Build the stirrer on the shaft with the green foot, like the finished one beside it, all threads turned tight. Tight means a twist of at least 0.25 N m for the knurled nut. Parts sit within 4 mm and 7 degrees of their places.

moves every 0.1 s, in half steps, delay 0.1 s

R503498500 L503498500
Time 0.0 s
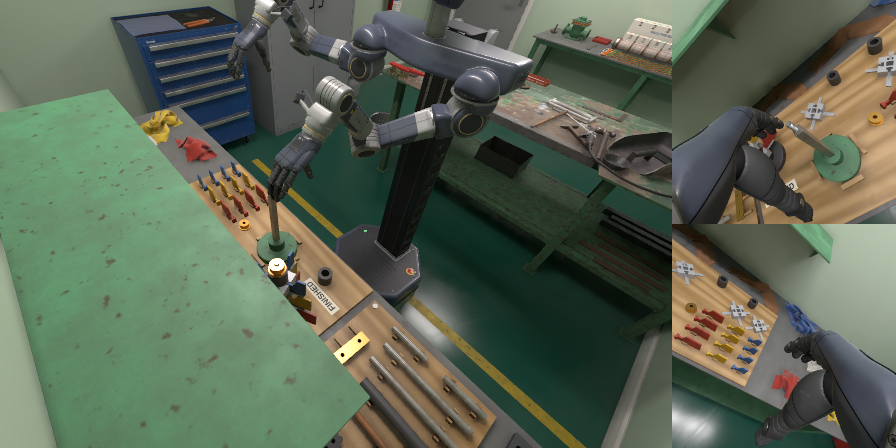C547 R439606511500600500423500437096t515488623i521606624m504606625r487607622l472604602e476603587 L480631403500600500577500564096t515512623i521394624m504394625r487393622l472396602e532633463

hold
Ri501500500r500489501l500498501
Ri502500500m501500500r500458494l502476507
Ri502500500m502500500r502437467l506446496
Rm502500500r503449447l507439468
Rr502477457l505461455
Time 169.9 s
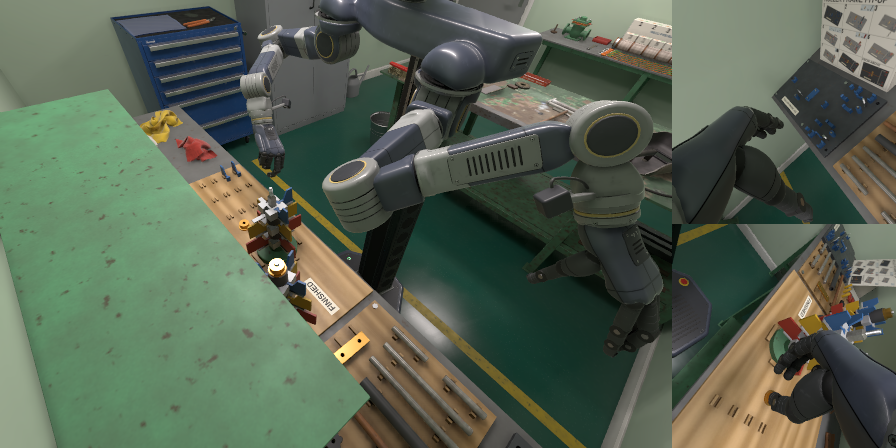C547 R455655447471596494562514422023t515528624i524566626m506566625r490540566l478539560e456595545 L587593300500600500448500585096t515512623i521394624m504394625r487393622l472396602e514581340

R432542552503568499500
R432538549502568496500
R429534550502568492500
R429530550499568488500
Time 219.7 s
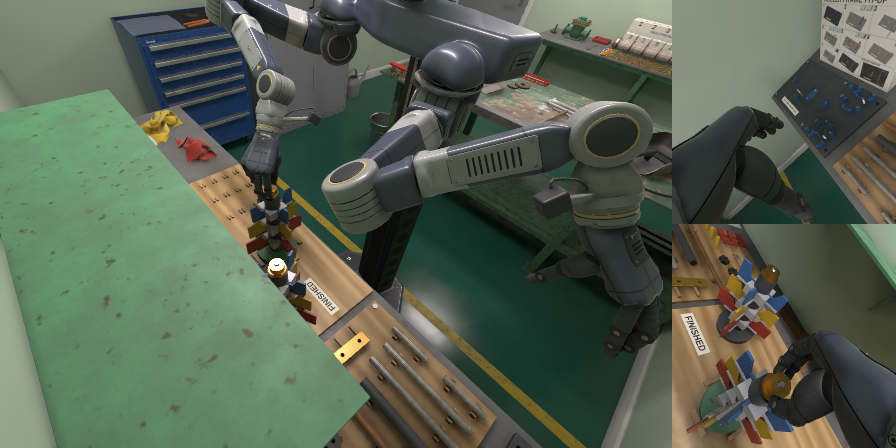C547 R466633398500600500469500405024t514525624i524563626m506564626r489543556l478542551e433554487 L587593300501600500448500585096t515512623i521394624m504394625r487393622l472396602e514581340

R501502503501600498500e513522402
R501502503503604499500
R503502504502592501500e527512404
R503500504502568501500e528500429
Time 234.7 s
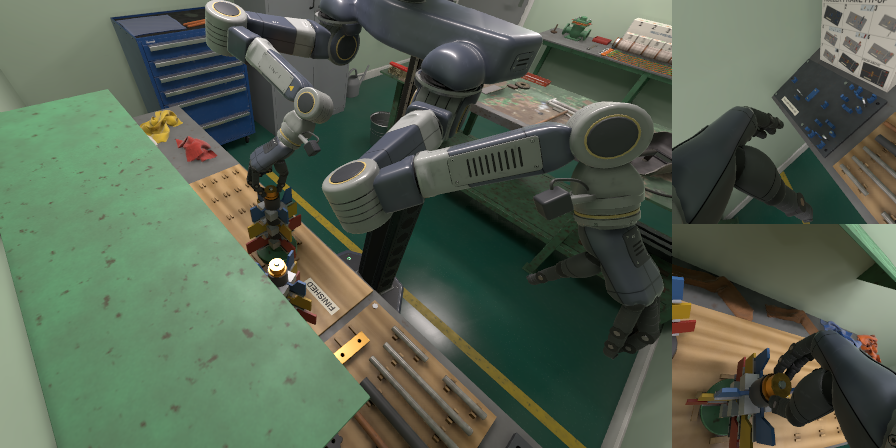C547 R466633399499600499404499472024t513525624i524563625m506564626r490543556l478542551e439562460 L587593300500600500448500585096t515512623i521394624m504394625r487393622l472396602e514581340

hold
Rt504517495i499491497m500491496
R504500502500496500500t501505499i500497499m500497499
R504500502500480500500t500499500i500501500m500501500
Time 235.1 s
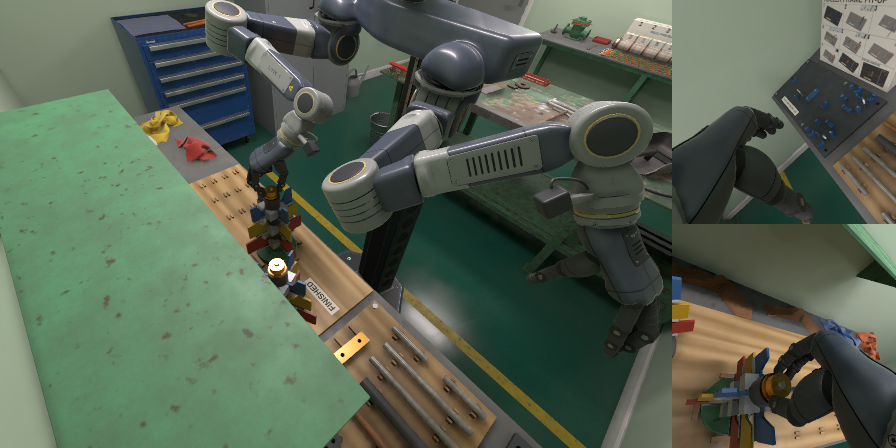C547 R466633399500600500404500472024t514525624i524564625m506565626r490543556l478542551e439561459 L587593300500600500448500585096t515512623i521394624m504394625r487393622l472396602e514581340

R504500502501460498500t500498500i500502500m500503500
R504500502501430498500t500497500i499503500m500504500e479486565
R501500503500406500500t500496500i500505500m500506500
R500500504500398500500t501496500i500507500m500507500r500500503l500499501e477482607
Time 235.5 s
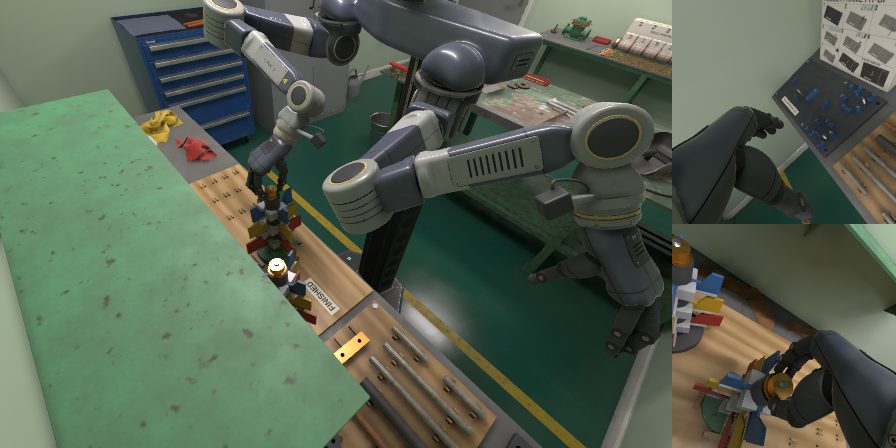C547 R467633398500600500422500438030t514522624i523567625m505568626r490543556l478542551e436560467 L587593300500600500448500585096t515512623i521394624m504394625r487393622l472396602e514581340

R500498504500398500500t501498500m501505500r500498506l501498505
R502498505500412500500t501500500r500496505l500499504e497472574
R501498503498430499500r500498505l500500504e505466545
R502500501498438499500r500501503l500499504
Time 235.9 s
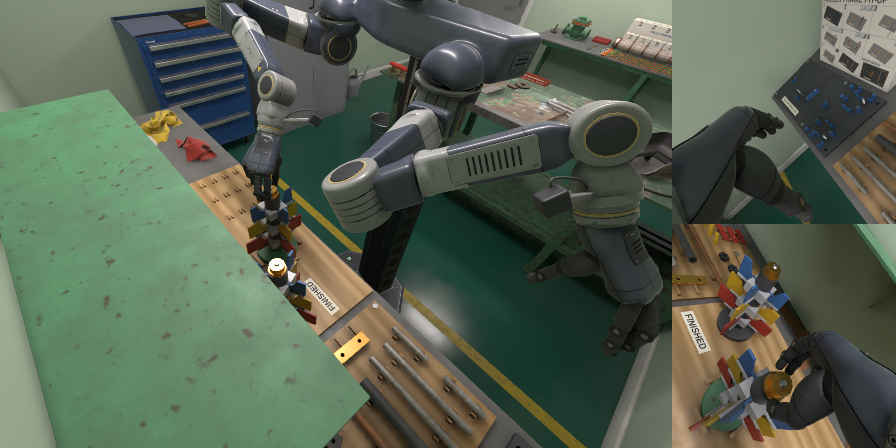C547 R467633399500600501480501402039t514520624i524573625m506574626r490540561l478540555e433555486 L587593300501600500448500585096t515512623i521394624m504394625r487393622l472396602e514581340

R500500500498440499500r500501503l501499503
R499498502500442500500r500500502l501499503
R498498504500444500500e490540515
R500500504498444499500r500499501
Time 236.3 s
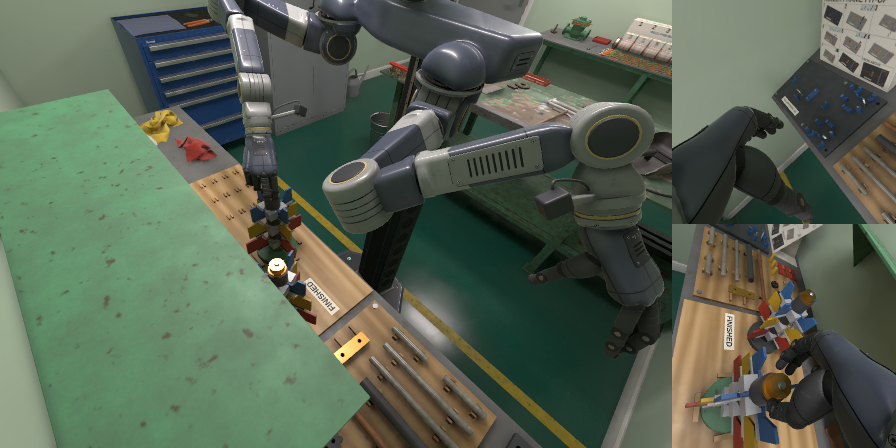C547 R467633398500600501523501403038t515520624i524573625m506574626r490541565l479539559e433554491 L587593300500600500448500585096t515512623i521394624m504394625r487393622l472396602e514581340

R505498504498436499500
R505498504500426500500e491580487
R504500502500418500500
R504500502500406500500e502552436
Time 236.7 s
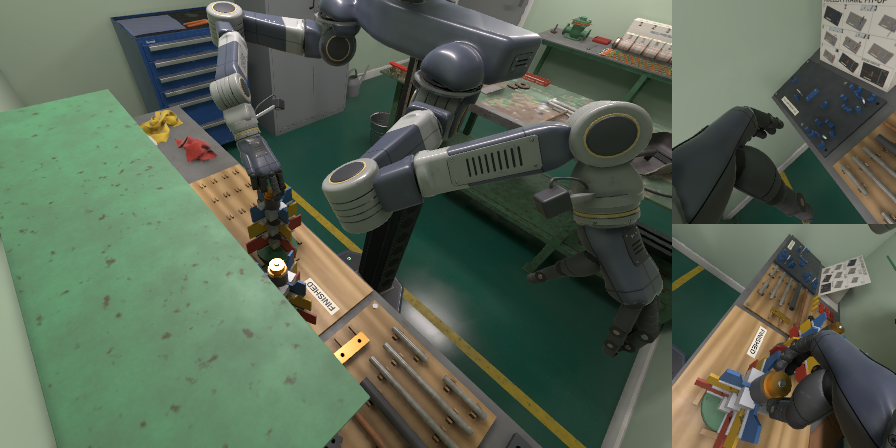C547 R467633399500600500567500426038t515520624i524573625m506574626r490540566l479539560e430569491 L587593300500600500448500585096t515512623i521394624m504394625r487393622l472396602e514581340

R503500504499396502500
R503500504499392502500e516516403
R503500504500392500500
R502498505502392501500e533490391
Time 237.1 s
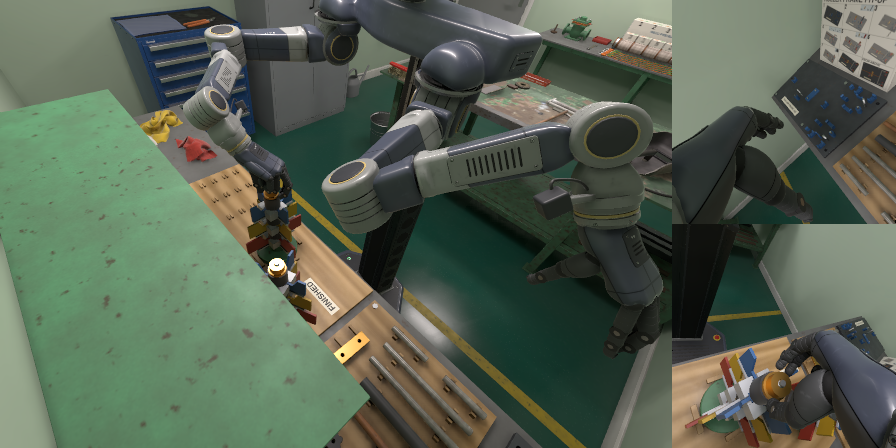C547 R467633399500600500600500493038t515520624i524573625m506574626r490540566l479539560e432578475 L587593300501600500448500585096t515512623i521394624m504394625r487393622l472396602e514581340

R502500505501398503500
R500498504499420502500
R500498504499448502500
R499500506501474503500e513492478
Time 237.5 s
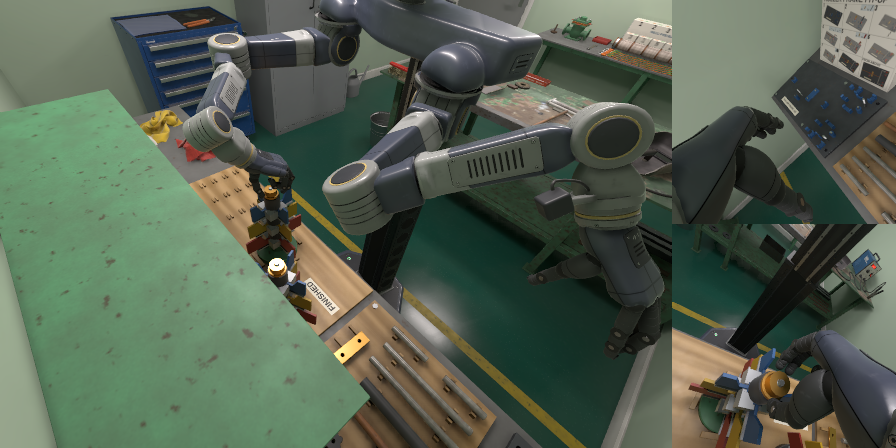C547 R467633399501600500583499556038t515520624i524573625m506574626r490540566l479539560e439577457 L587593300500600500448500585096t515512623i521394624m504394625r487393622l472396602e514581340

hold
R500500504
hold
hold
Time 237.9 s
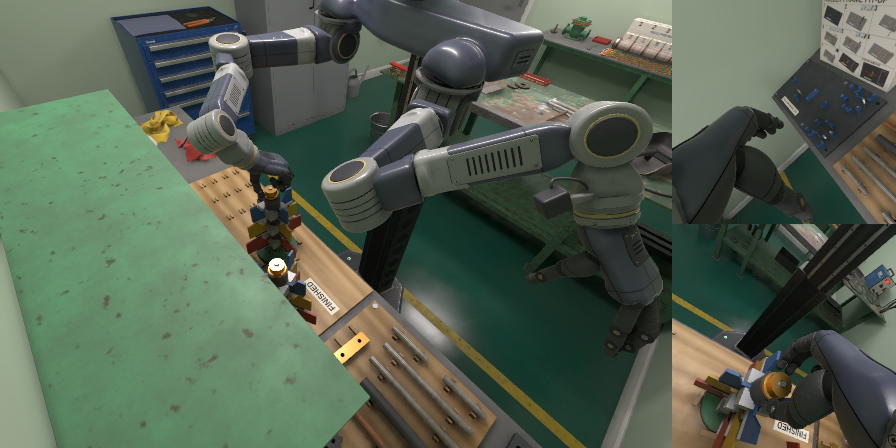C547 R467633399500600500579500561038t515520624i524573625m506574626r490540566l479539560e441576454 L587593300500600500448500585096t515512623i521394624m504394625r487393622l472396602e514581341

Re501508498
Re502520496
Ri500499500m500498500e503532499
Rt500505500i500495500m500494500
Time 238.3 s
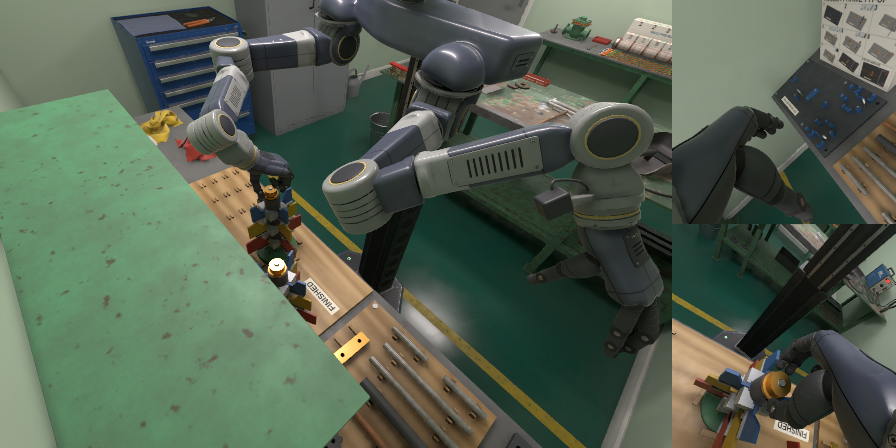C547 R467633399500600500579500561038t515520624i524573625m506574626r490540566l479539560e441578454 L587593300500600500448500585096t515512623i521394624m504394625r487393622l472396602e514581340

hold
R501498503500502500500i500495500m500494500e500492500
Rt500499500i500495500m500494500
R501500503500502500500i500495500m500494500
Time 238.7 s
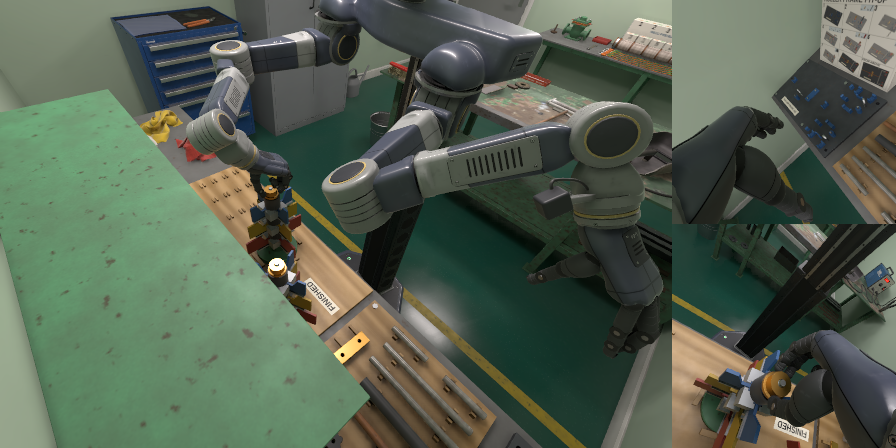C547 R467633399500600500580500561029t515523624i524567625m506567626r490540566l479539560e441580454 L587593300500600500448500585096t515512623i521394624m504394625r487393622l472396602e514581340

Ri500495500m500499500
R501500503498502499500t501506499i499497499m500497498
Rt501509499i499497499m500496498r500500498l500500498
R499500502500502500500t501510498i499496498m500495498
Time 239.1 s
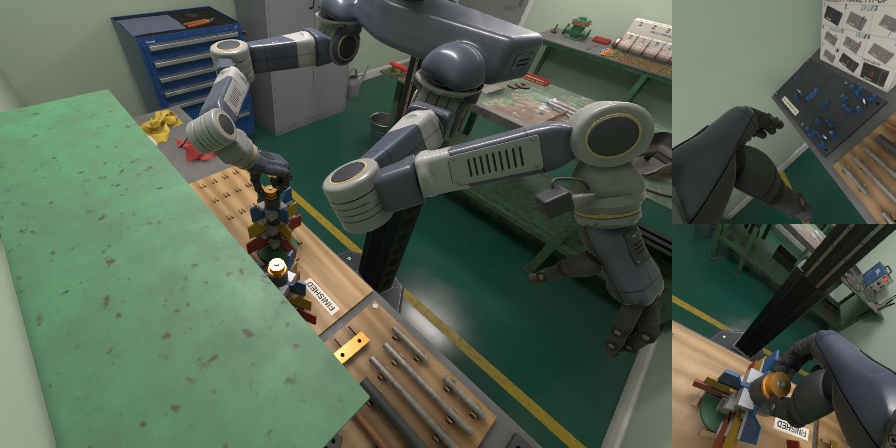C547 R467633399500600500580500560027t515523624i524565626m506564625r490540566l479539560e441579454 L587593300500600500448500585096t515512623i521394624m504394625r487393622l472396602e514581340

Rt501510498i499495498m500494498r500500497l501500497
R501498503499514502500t501510498i499494498m499493498r500500497
R501498503499530502500t501511498l501501498
R501500503500556500500t501512497i499493498m499492497r500501498l500501498e480512546
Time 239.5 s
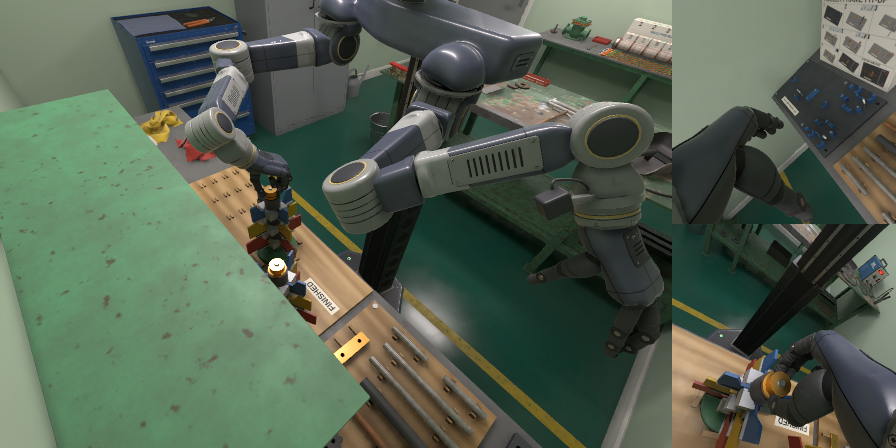C547 R467633399500600500585500553026t515524624i524565625m506565626r490540562l479539556e440580455 L587593300500600500448500585096t515512623i521394624m504394625r487393622l472396602e514581340

R501500503498586499500t501514497m500491497r500501498e469512572
R501500503498602499500t501515497i499492498l500501498
R499500502500606500500t501516496m500491497r500501498
R499500502500606500500t502518496i499492498m499490496
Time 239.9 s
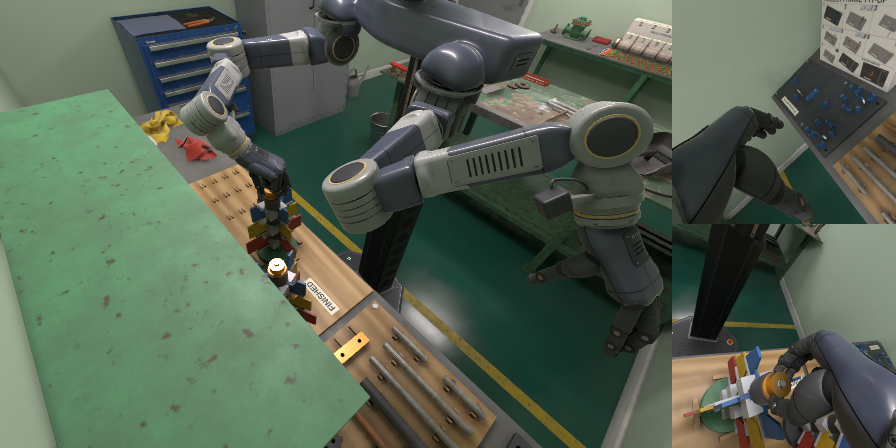C547 R467633399500600500600500492025t514524624i524564625m506564626r490541560l479540554e434583470 L587593300500600500448500585096t515512623i521394624m504394625r487393622l472396602e514581340

R499500502499608502500
R499500502500602500500t502520495i499491498m499489496r500501499l500500499e492482581
R501500503500592500500t502521494i498490497m500488495
R501500503500586500500
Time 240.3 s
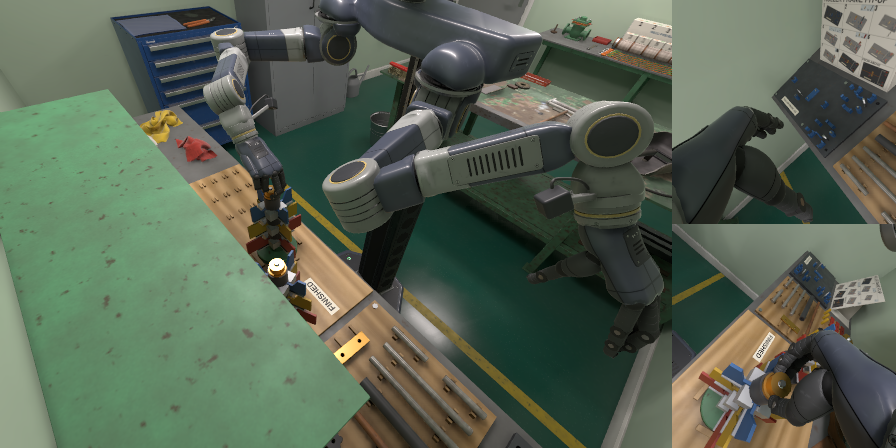C547 R467633399500600500566500425024t514525624i524563625m506565626r490542559l479541553e431583490 L587593300500600500448500585096t515512623i521394624m504394625r487393622l472396602e514581340

R499500502500578500500t503523493i498490496m500487494r499500499l500501499
R499500502500570500500e498436504
R500500504500568500500t504520494i499492497m499488495r500501498l500501499
R500500504501570498500t503518495i499493498m499489496r500501498l500500499
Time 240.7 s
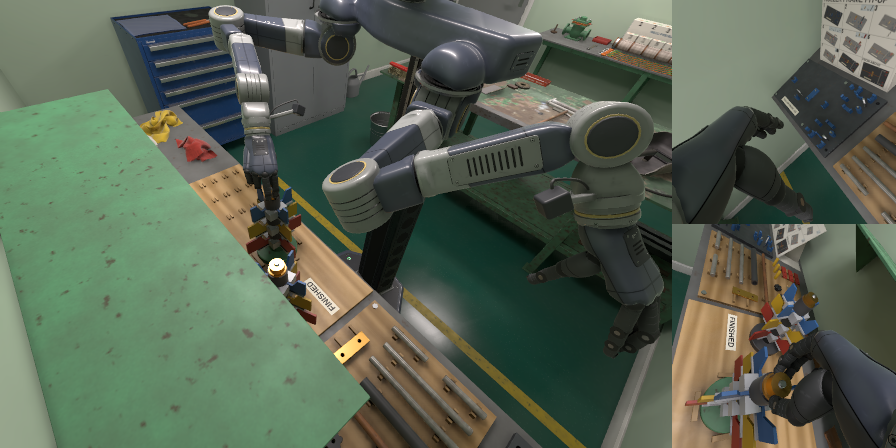C547 R467633399499600500516500401024t513525624i524563625m507565626r490542558l478542552e430572495 L587593300500600500448500585096t515512623i521394624m504394625r487393622l472396602e514581340

R501500503501572498500t504518495i499492498m499488495e500492464
R501500503500576500500t504521494i498490497m500487495
R501500503500590500500t504524493i498489497m500486494e506512420
R501500503501602498500t504525492i498488496m499485494
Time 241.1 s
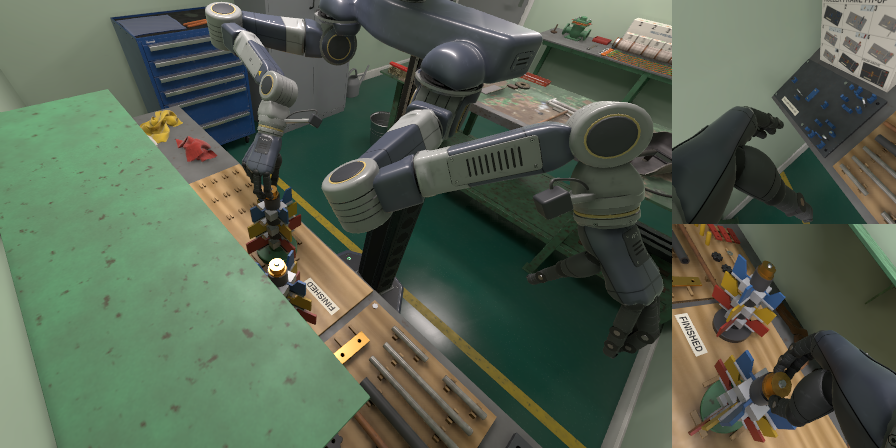C547 R466633399500600500462500408024t514525624i524563625m506565626r490543556l478542551e430569489 L587593300501600500448500585096t515512623i521394624m504394625r487393622l472396602e514581340

R501500503503606499500e520514387
R501500503502602501500
R503500504502578501500
R503500504502550501500e517512451
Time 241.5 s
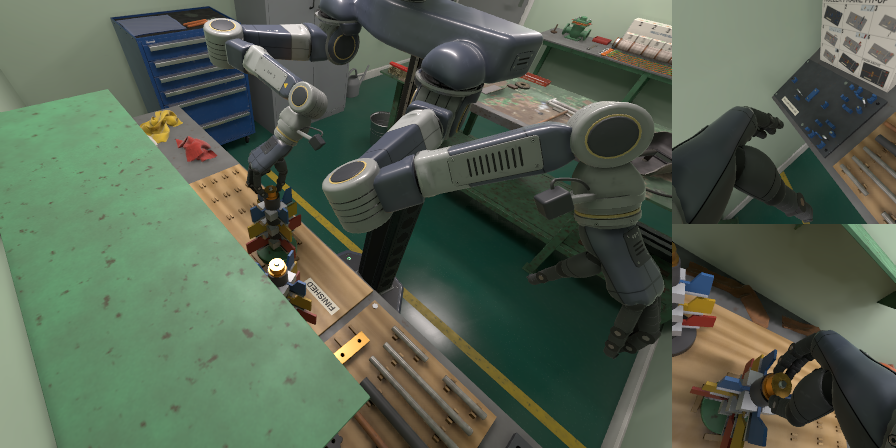C547 R466633399499600499409499458024t513525624i524563625m505564626r490543556l478542551e434572467 L587593300500600500448500585096t515512623i521394624m504394625r487393622l472396602e514581340

R502500505501526498500
hold
Rt504518495i499493498m500489495
hold
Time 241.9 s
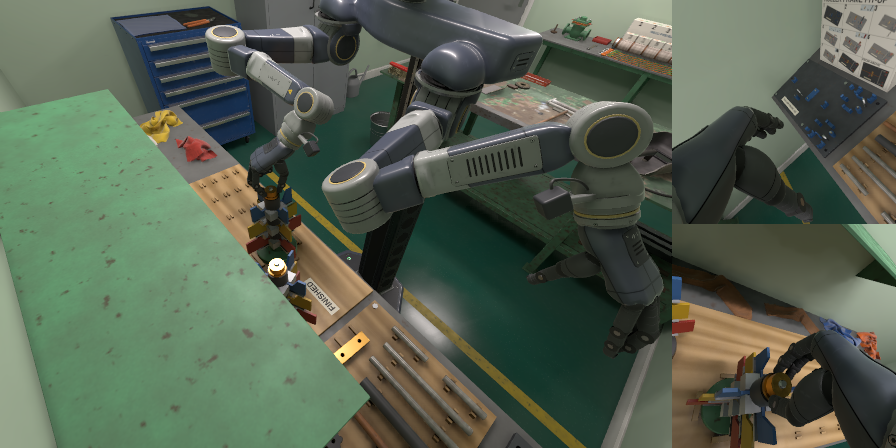C547 R466633399500600499404499473024t514525624i524563625m505564626r490543556l478542551e437574461 L587593300501600500448500585096t515512623i521394624m504394625r487393622l472396602e514581340

Rm500489496
hold
Rt501509498i499496499m500494498
R502500501500498500500t500499500i500499500m500499500
R502500501500488500500t500498500i500501500m500501500
R502500501500472500500t500498500i500503500m500503500
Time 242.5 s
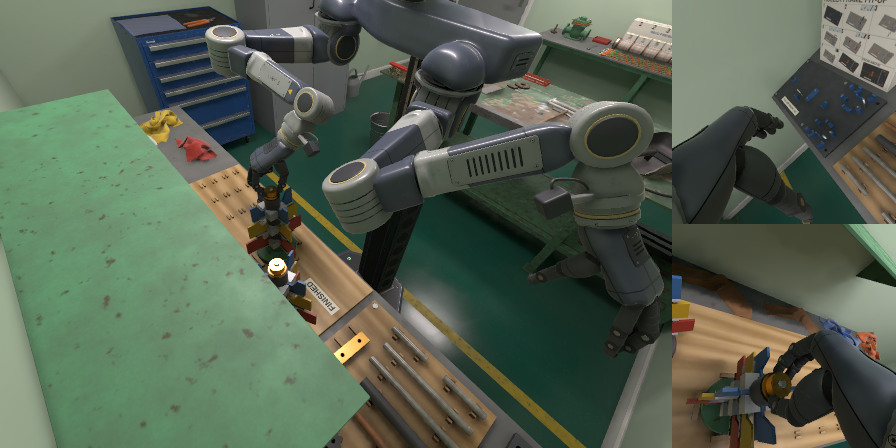C547 R466633399500600500404500472025t514524624i524564625m505564626r490543556l478542551e437574461 L587593300500600500448500585096t515512623i521394624m504394625r487393622l472396602e514581340

R501500503501446498500t500497500i500504500m500505500e481488553
R501500503501418498500t500495500i500508500m500509500r500499502l500500501e470480588
R500500504500400500500t501496500r500500504l500500503
R500498504498396499500t501500500m501504500r500499503l500499503e480482613
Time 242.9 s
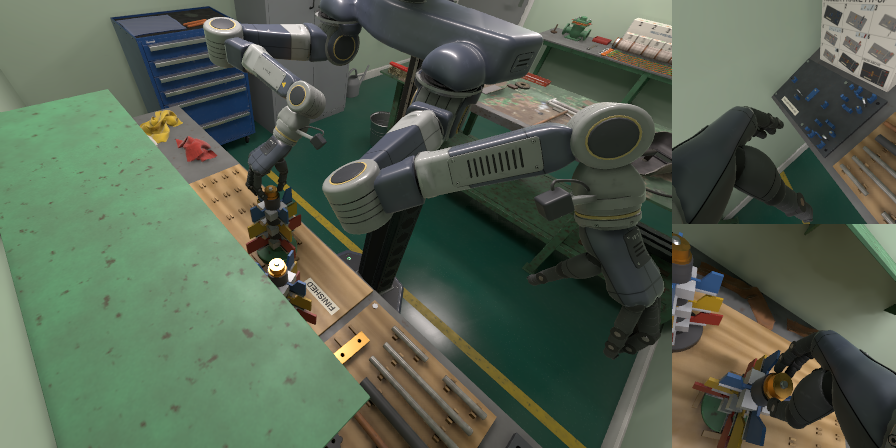C547 R467634398500600501422501438034t514520624i524568625m505570626r490543556l478542551e433571471 L587593300500600501448500585096t515512623i521394624m504394625r487393622l472396602e514581340

R503498504498402499500r500498506l501498506
R504498502498416499500e501452563
R502498501498428499500r500500503l500500503e510424529
R500498500498434499500r500500502l500500502e512426517
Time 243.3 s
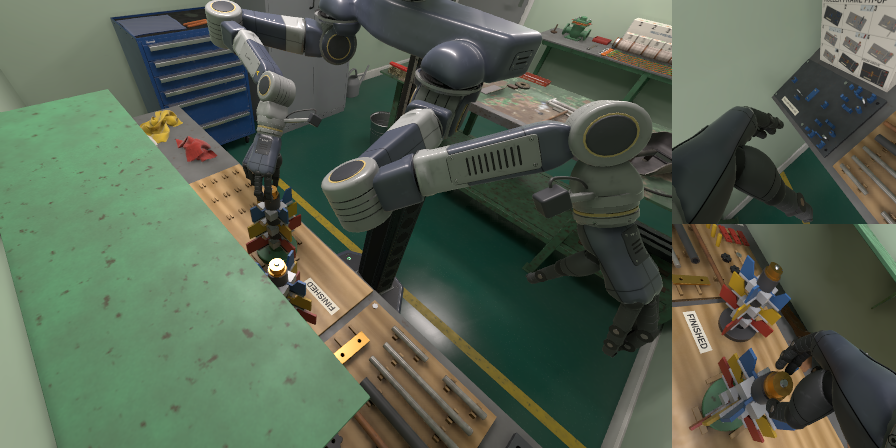C547 R467634399500600501482501402039t515520624i524573625m506574626r490540563l478540557e431565490 L587593300501600500448500585096t515512623i521394624m504394625r487393622l472396602e514581340

R500496500498440499500r500500502l501500501
R499498502498442499500e496528509
R500500504500442500500l501499501
R501498503500436500500r500500501e490572497
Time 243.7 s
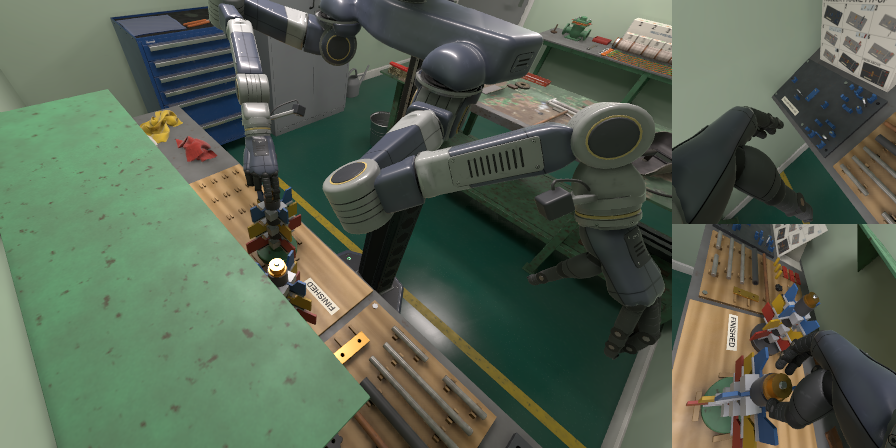C547 R467634398500600501528501404038t515520624i524573625m506574626r490541565l479540559e431559493 L587593300500600500448500585096t515512623i521394624m504394625r487393622l472396602e514581340

R503498504500426500500
R504498502498416499500e498568463
R504500502500406500500
R503500504500398500500e509528413
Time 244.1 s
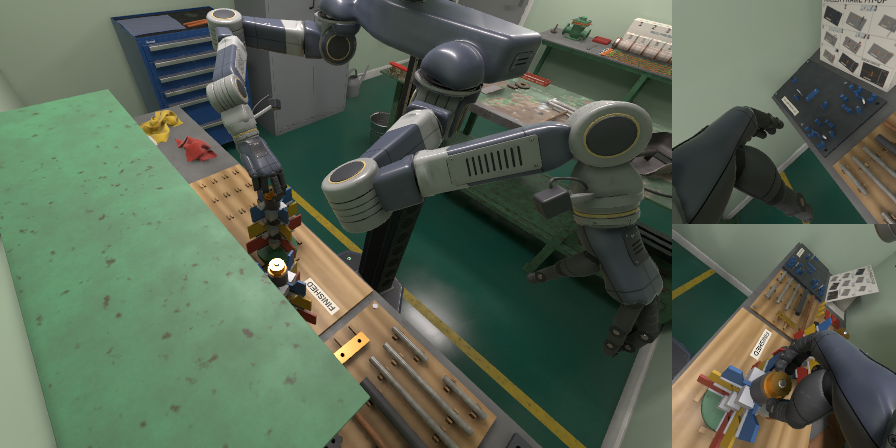C547 R467633399500600501567500426038t515520624i524573625m506574626r490540566l479539560e430574489 L587593300501600500448500585096t515512623i521394624m504394625r487393622l472396602e514581340

R503500504500392500500
R503498504499392502500e524504396
R502500505499392502500e532492393
R500500504499396502500
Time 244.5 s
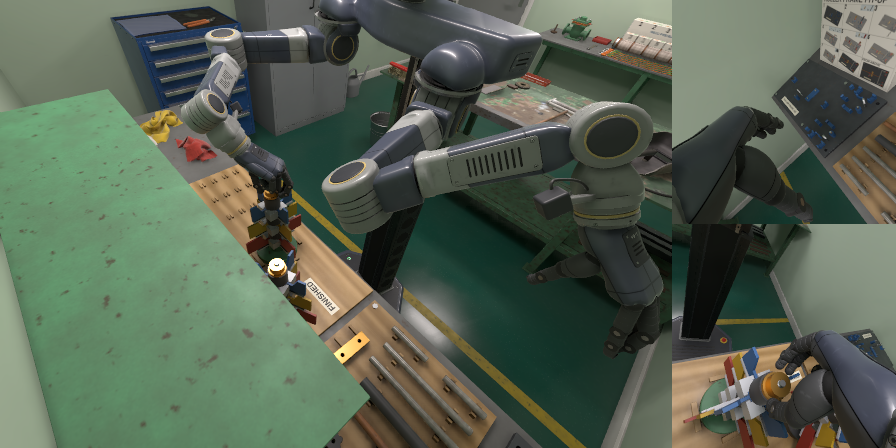C547 R467633399500600500600500503038t515520624i524573625m506574626r490540566l479539560e434579470 L587593300501600500448500585096t515512623i521394624m504394625r487393622l472396602e514581340

R500498504501420503500
R500498504501450503500e523488453
R499500506501474503500
hold
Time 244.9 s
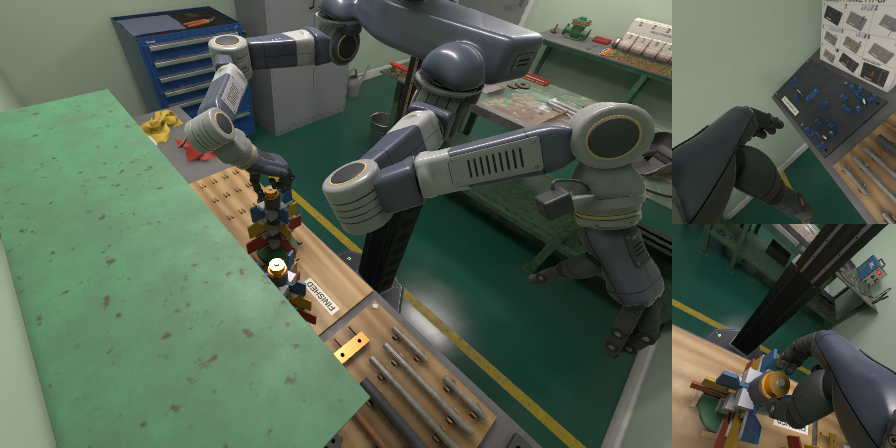C547 R467633399501600500583500556038t515520624i524573625m506574626r490540566l479539560e440577455 L587593300500600500448500585096t515512623i521394624m504394625r487393622l472396602e514581340

hold
R499498502
hold
Rt500503500i499496500m500496500
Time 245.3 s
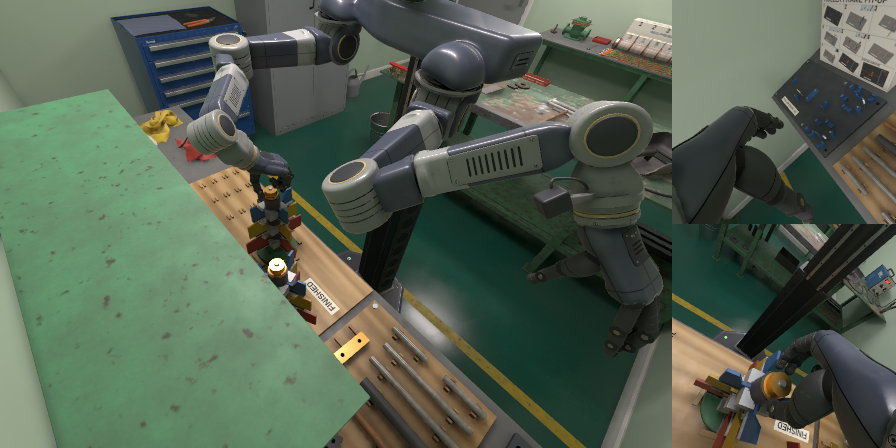C547 R467633399500600500579500561038t515520624i524573625m506574626r490540566l479539560e441576454 L587593300501600500448500585096t515512623i521394624m504394625r487393622l472396602e514581340

Rt500505500i499495500m500494500
R502500505498502499500i500495500m500494500
Rt500504500i500495500m500494500
R500500504500502500500t500499500i500495500m500494500
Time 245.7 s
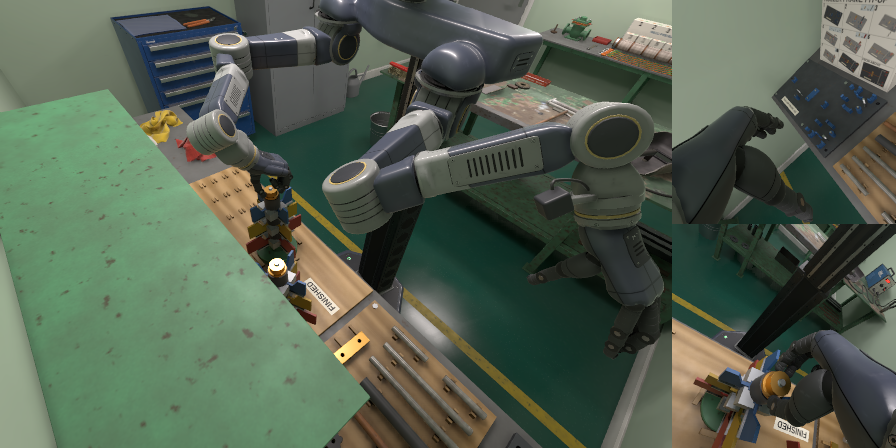C547 R467633399500600500579500561031t515523624i523569625m506570626r490540566l479539560e440576454 L587593300500600500448500585096t515512623i521394624m504394625r487393622l472396602e514581340

R501498503i500495500m500494500
R501498503500502500500t501503500i500498500m500498499
Rt501514497i499495498m500494497r500500498l500501498
R499500502500502500500t502524494i498491497m499490495r500500497l501500497
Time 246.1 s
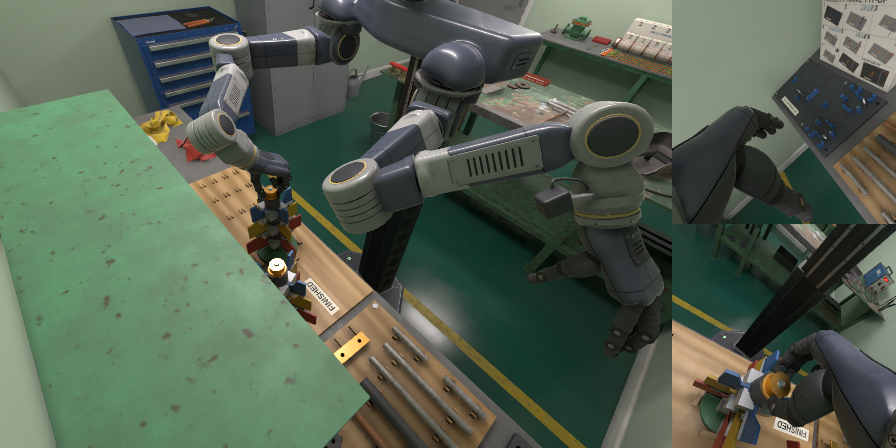C547 R467633399500600500580500560027t515523624i524565626m506564626r490540566l479539560e440576454 L587593300500600500448500585096t515512623i521394624m504394625r487393622l472396602e514581340

R501500503500502500500t503526492i498488496m499487494l501500497
R501500503500504500500r500500497l501500497
R503498504499518502500t503525492i498486496m500485494r500500497
R503498504499538502500l500500498
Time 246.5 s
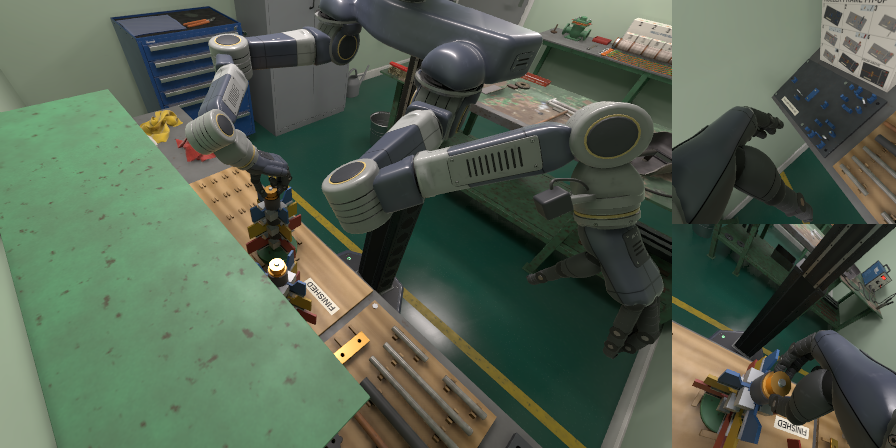C547 R467633399500600501581499559023t514526624i524564625m506565626r490540563l479539557e440577454 L587593300501600500448500585096t515512623i521394624m504394625r487393622l472396602e514581340

R501500503498566499500i498487496r500500497l500500498e474506552
R501500503498590499500
R501500503499604502500r500501497l500501498e468504598
R501500503500608500500
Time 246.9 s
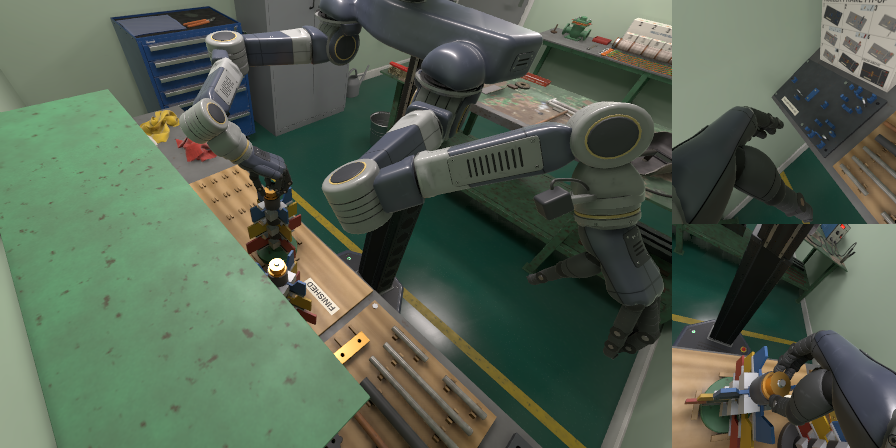C547 R467633399500600500599500516023t514526624i524564625m507565626r490540559l479539554e435578466 L587593300500600500448500585096t515512623i521394624m504394625r487393622l472396602e514581340

R499500502500606500500e482490596
R501500503500604500500t506526491r500501498l500501498
R501500503500596500500e495454569
R501500503500586500500e501422543
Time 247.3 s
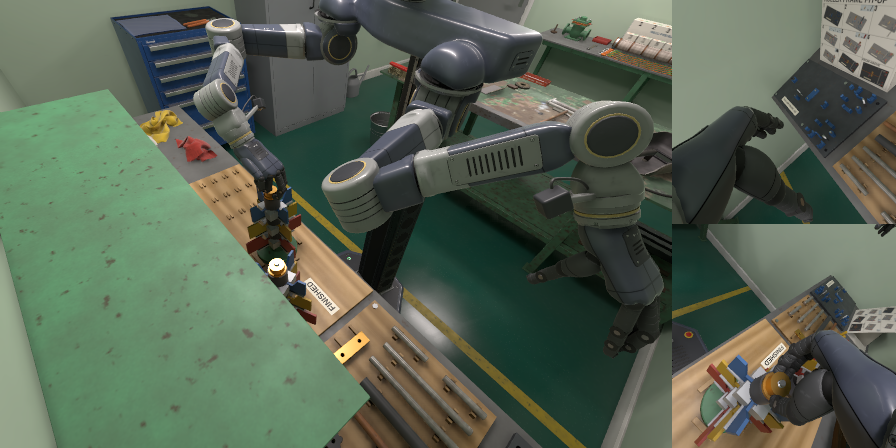C547 R467633398500600500581500441023t513526624i524563625m507565626r490541557l479540552e430576487 L587593300500600500448500585096t515512623i521394624m504394625r487393622l472396602e514581340

R501500503500578500500r499502499l500501500
R501500503499566502500e515404496
R503500504501556503500
R503500504502550501500
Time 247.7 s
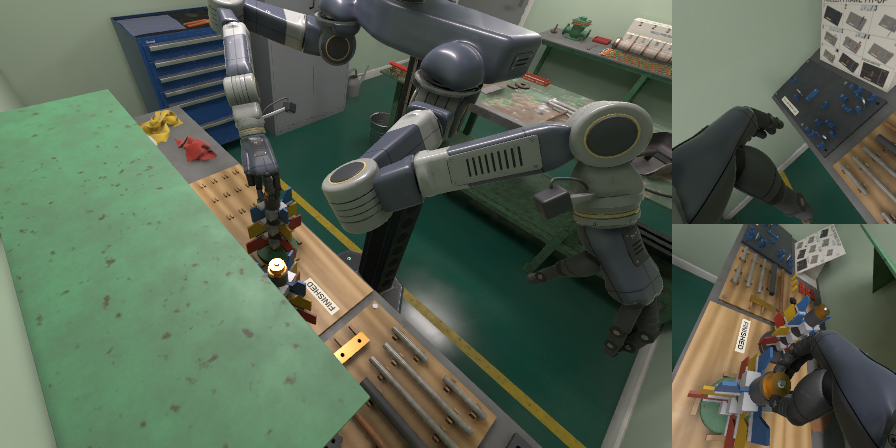C547 R466633398500600499535499406023t513526624i524564625m507565626r490543556l478542551e432558492 L587593300501600500448500585096t515512623i521394624m504394625r487393622l472396602e514581340

R503500504503550499500e513462478
R505502504503556499500e493520488
R503502504500562500500e481562489
R503500504500566500500t508526492
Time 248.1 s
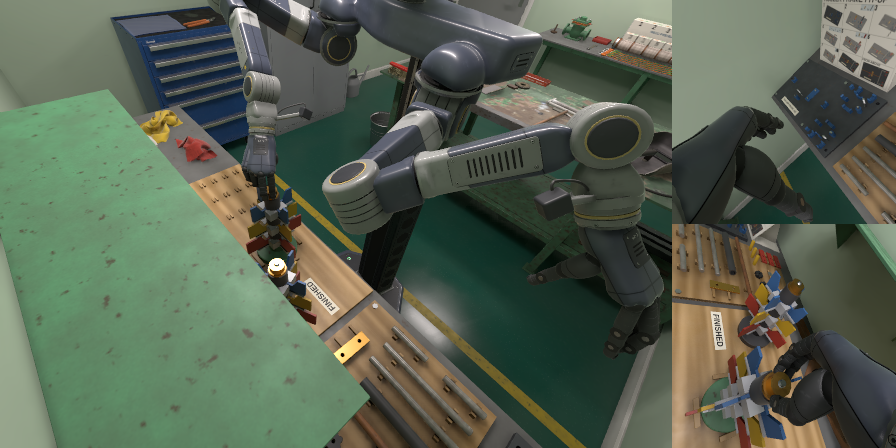C547 R466633399500600500496500400023t513526624i524563625m507565626r490543556l478542551e434549489 L587593300500600500448500585096t515512623i521394624m504394625r487393622l472396602e514581340

R503500504502580501500
R504500502502596501500
R504500502502604501500e517524393
R504500502502604501500
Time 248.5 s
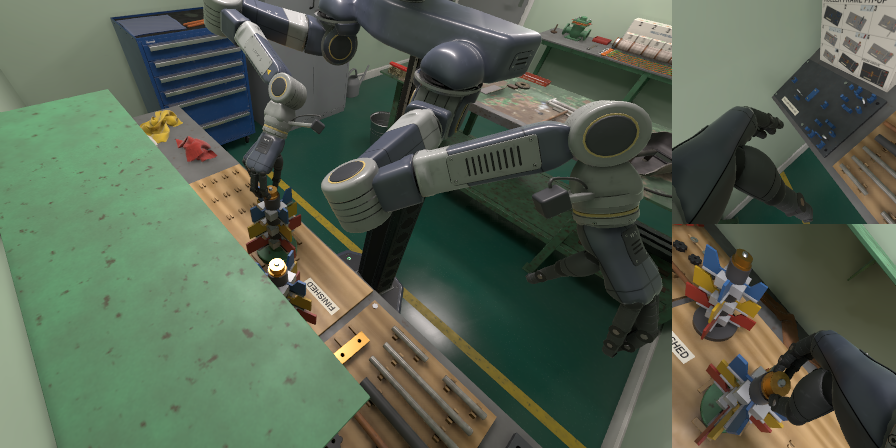C547 R466633399500600500449500414023t515526624i524564626m507565626r490543556l478542551e433558478 L587593300501600500448500585096t515512623i521394624m504394625r487393622l472396602e514581340

R504500502502586501500e529518409
R504500500502558501500
R503500499500530500500
R502500501500512500500
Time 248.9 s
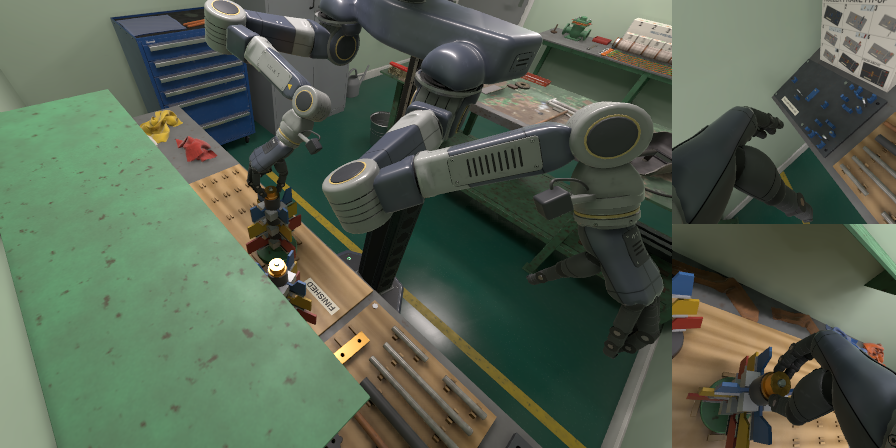C547 R466634399500600500405500468023t514526624i524564625m507565626r490543556l478542551e438562461 L587593300500600500448500585096t515512623i521394624m504394625r487393622l472396602e514581340

hold
R503500499
Rt505523493i498489497m499486494
Rt503511498i499495499m499494498
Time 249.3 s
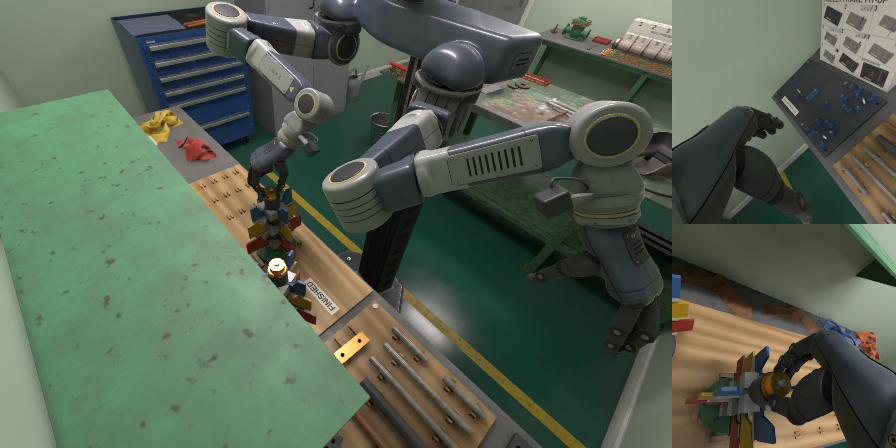C547 R466634399499600500404499473023t514526624i524564626m507565626r490543556l478542551e439562459 L587593300500600500448500585096t515512623i521394624m504394625r487393622l472396602e514581340

R503500499501498498500t500499500i500501500m500501500
R502500501501486498500t500498500i500502500m501502500
R502500501500468500500t501497500i500503500m501503500
R502500501500440500500t501496500i500503500m500504500e483484552
R502500501500412500500t501494500i500507500m500508500r500499502l500499501
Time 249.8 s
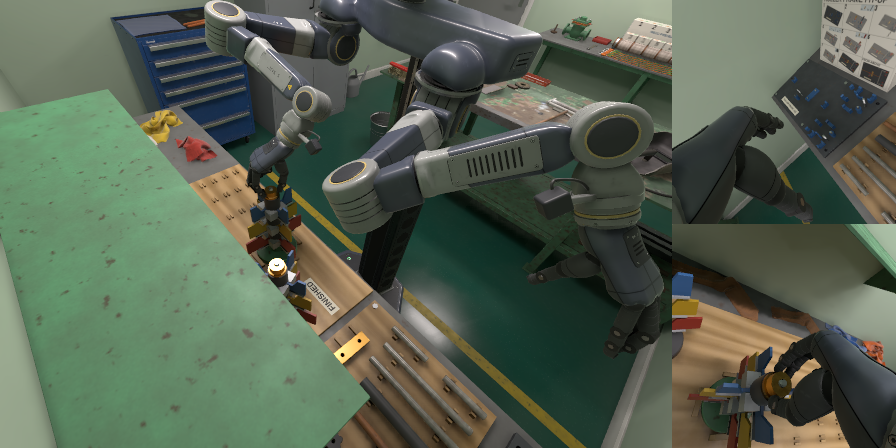C547 R466634399500600500408500462028t514524624i524567626m507567626r490543556l478542551e437562462 L587593300500600500448500585096t515512623i521394624m504394625r487393622l472396602e514581340

R501500503500398500500t500497500m500507500r500498506l501498505e475484606
R500498504500396500500t500499500m500504499r500499504l500499503
R500498504500408500500m500500499r500497504l501499505e493478581
R499498502498424499500r500498504l501499504e505464549
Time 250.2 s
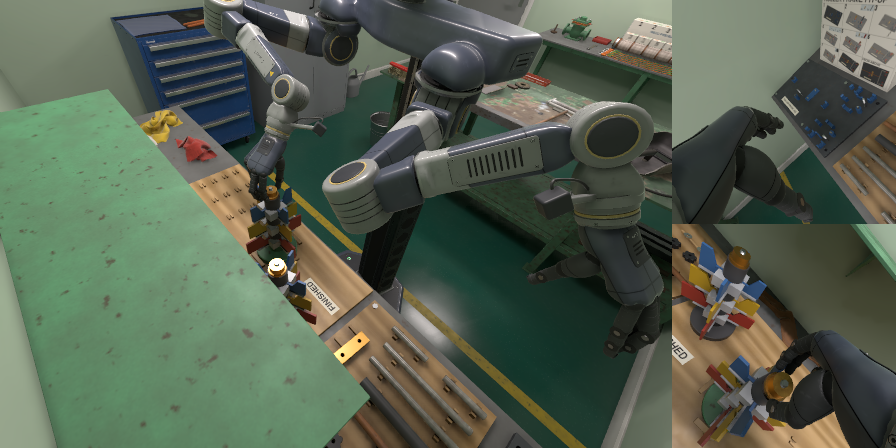C547 R467634399500600501455501411040t515519624i524573626m507574626r490541560l478540555e432558482 L587593300500600500448500585096t515512623i521394624m504394625r487393622l472396602e514581340

R500498500498436499500
R501498498500442500500l500500502
R500498500500444500500r500500502l500500501
R499498502498444499500e492532516
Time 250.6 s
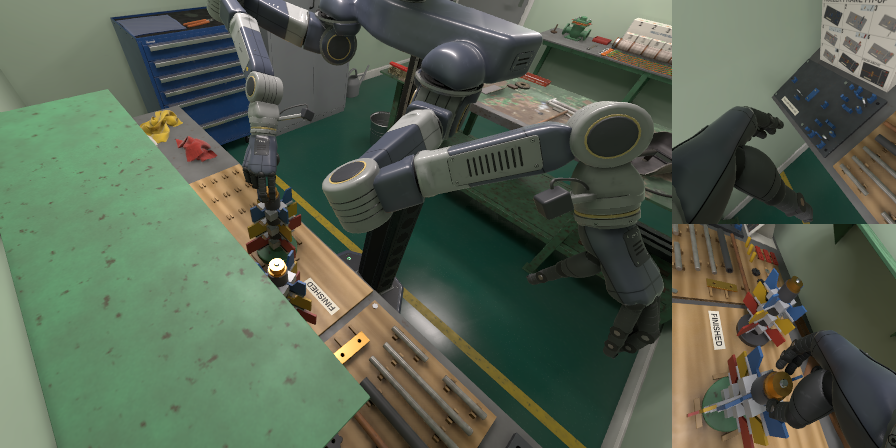C547 R467634399500600501504501400039t515520624i524574626m507574625r490539564l479539559e433552490 L587593300500600500448500585096t515512623i521394624m504394625r487393622l472396602e514581340

R501498503498444499500r500501501
R503498504500440500500r500501501
R505500504500430500500e490582488
R503500504498418499500
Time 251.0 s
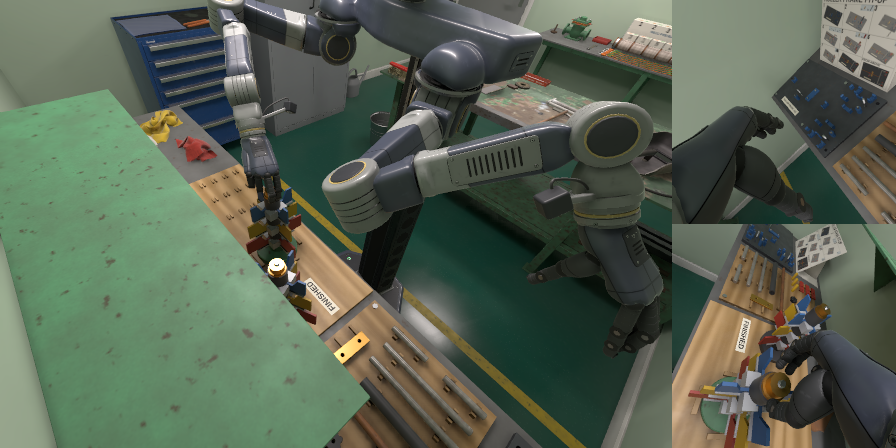C547 R467633398500600501545501410039t515520624i524574626m507574625r490540566l478539559e431563492 L587593300500600500448500585096t515512623i521394624m504394625r487393622l472396602e514581340

R504500502500408500500e500562445
R504500502499398502500e507538423
R503500504499392502500
R502500505500392500500e522510395
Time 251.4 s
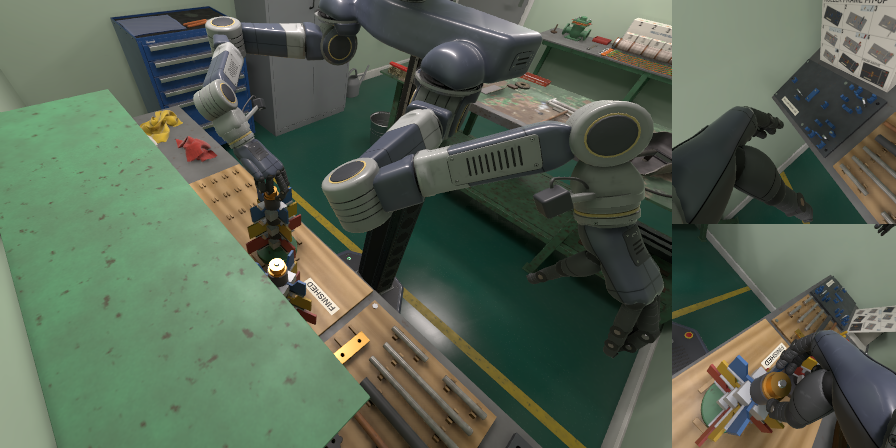C547 R467634398500600500591500458039t515520624i524574626m507574625r490540566l478539559e431576482 L587593300501600500448500585096t515512623i521394624m504394625r487393622l472396602e514581340

R502498505500392500500
R502500505499394502500e536486400
R502500505501412503500
R500498504501440503500
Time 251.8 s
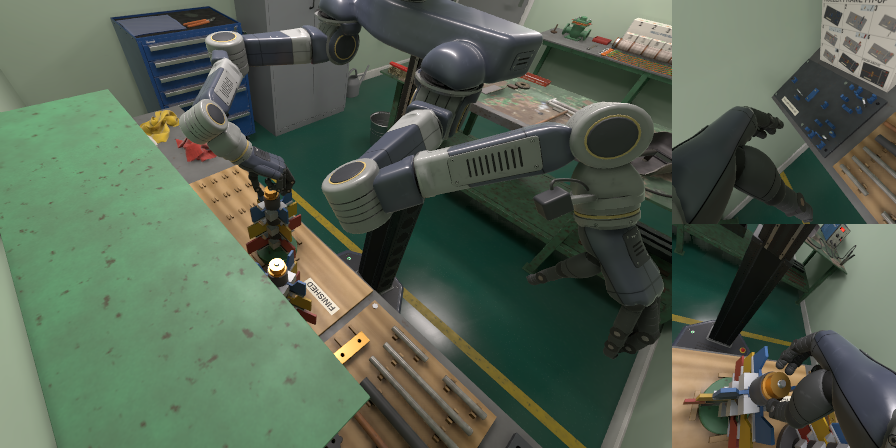C547 R467634399501600500596499526039t515520624i524574626m507574625r490540566l478539559e437577461 L587593300500600500448500585096t515512623i521394624m504394625r487393622l472396602e514581340

R498498504501468503500
R500498504499488502500
R500500504
R500500504500500500500
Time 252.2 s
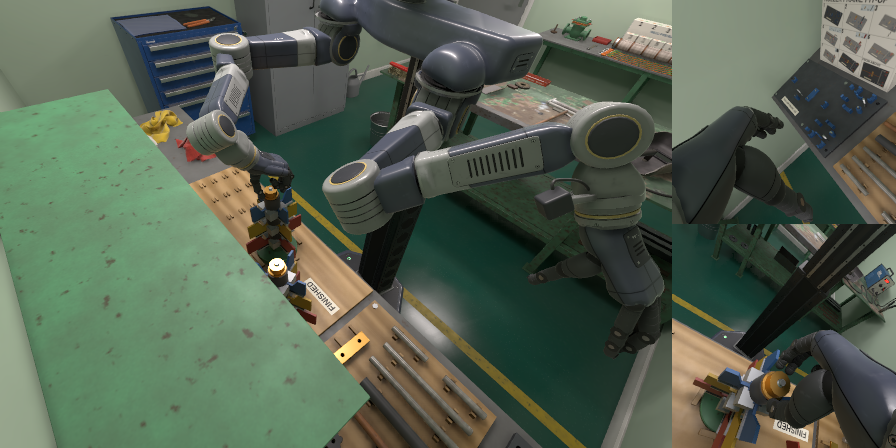C547 R467634399500600500579500561039t515520624i524574626m507574625r490540566l478539559e441576454 L587593300500600500448500585096t515512623i521394624m504394625r487393622l472396602e514581340

hold
Rt500501500i500497500m500499500
Rt500505500i500493500m500495500
hold
